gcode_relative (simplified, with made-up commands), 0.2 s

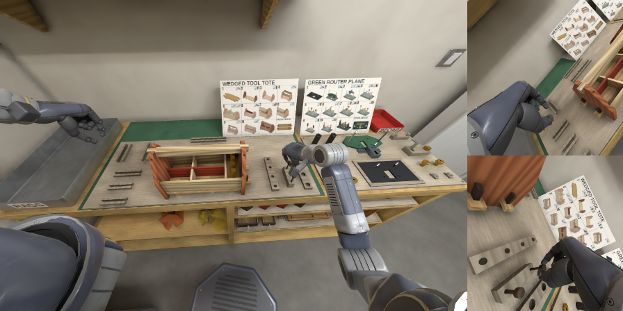R 568 -162 91, 22 -15 -96, 76 65 7, 2, tips 15 35 124, 16 59 125, 6 44 70, -10 40 62, -21 39 57. L 391 463 313, 9 -1 -100, -99 14 -9, 5, tips 15 -32 124, 16 -62 126, 6 -43 74, -10 -41 66, -21 -39 60. Base. Head 9 49. Camera 110 13 622, 65 10 -75, 15 -99 0

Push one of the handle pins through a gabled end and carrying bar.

T1 G91 G1 X0.0 Y0.0 Z0.0 A0.0 B0.0 C0.0 S0.5
T1 M100 (middle) 0.0 0.1 -1.6
T1 M100 (ring) 0.1 -0.1 -1.6
T1 M100 (little) -0.5 0.0 -1.2
T2 G91 G1 X0.0 Y0.0 Z0.0 A0.0 B0.0 C0.0 S5.6
